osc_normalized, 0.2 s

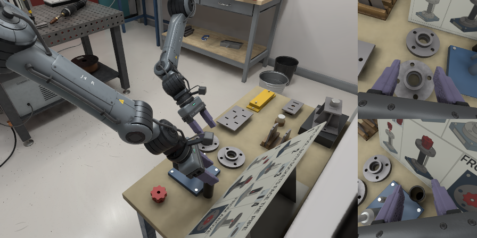R 569 -24 122, 40 50 -77, 78 -63 0, 51. L 421 156 74, 74 8 -67, 10 -99 0, 62. Base. Camera 807 -398 689, -53 55 -64, 73 68 -1

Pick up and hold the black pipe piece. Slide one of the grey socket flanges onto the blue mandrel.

[-0.007, 0.011, -0.070, 0.000, 0.000, 0.000, -0.08, 0.001, 0.001, -0.070, 0.000, 0.000, -0.007, -0.32, 0.000, 0.000, 0.000]
